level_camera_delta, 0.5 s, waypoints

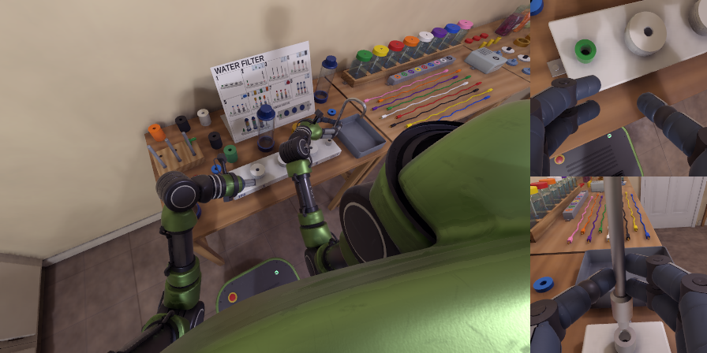R 259 548 543, 89 19 42, 44 -4 -90, 5, tips 0 -10 145, 12 12 147, -12 12 147. L -80 565 300, 17 85 49, 98 -20 1, 30, tips 0 24 145, 12 -23 147, -12 -23 147. Base. Camera 695, 0 87 50, 100 0 0

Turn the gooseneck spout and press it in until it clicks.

R499501498506513496495t500512495i500489496m500490496 L500500500t500500500i500500500m500500500 B500500500
